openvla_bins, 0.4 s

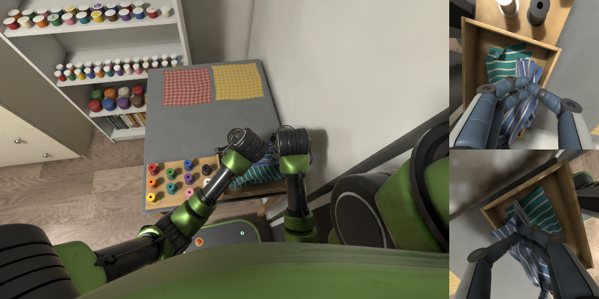R 199 18 765, 0 44 90, -25 87 -42, 0, tips 0 -13 142, 12 -1 144, -12 0 144. L 46 27 766, 0 44 90, -32 -85 42, 0, tips 0 13 141, 12 0 140, -12 5 143. Base. Camera 808, 0 -44 -90

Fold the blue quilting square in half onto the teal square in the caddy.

128 128 128 128 128 128 0 128 128 128 128 128 128 128 128 128 127 128 127 128 128 128 0 128 128 128 128 128 128 128 128 128 128 128 128
